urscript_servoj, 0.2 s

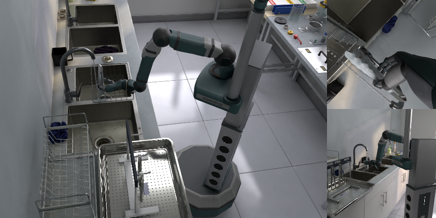R joints -23 71 97 -76 -91, 694 232 143, 97 -24 -2, 24 97 -5, 26, tips 15 26 125, 24 68 125, 6 65 126. Torso joints 772. Base. Camera -214 1374 1376, 28 -65 -71, -89 -45 7
servoj([-0.4004, 1.2418, 1.6951, -1.3185, -1.5926])
rq_move(185)
set_thumb([0.015, 0.026, 0.125])
set_index([0.024, 0.068, 0.125])
set_middle([0.006, 0.065, 0.126])
set_torso([0.772])
set_base([0.000, 0.000, 0.0000])

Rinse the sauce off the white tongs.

servoj([-0.3736, 1.3291, 1.6217, -1.4530, -1.5658])
rq_move(225)
set_thumb([0.015, 0.028, 0.125])
set_middle([0.006, 0.062, 0.125])
set_base([0.000, 0.000, -0.0002])
